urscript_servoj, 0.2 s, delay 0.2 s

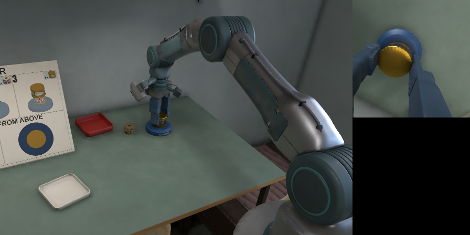R joints 7 65 58 0 58 -32, 746 -87 891, -1 0 -100, -43 90 1, 55. Torso joints 248. Base. Camera -185 537 1553, 69 -53 -50, -56 -82 11
servoj([0.1196, 1.1309, 1.0112, -0.0027, 1.0086, -0.5579])
rq_move(100)
set_torso([0.248])
set_base([0.000, 0.000, 0.0000])

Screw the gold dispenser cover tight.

servoj([0.1172, 1.2095, 0.8478, 0.0009, 1.0899, 0.3360])
rq_move(126)
set_base([0.000, 0.000, -0.0001])
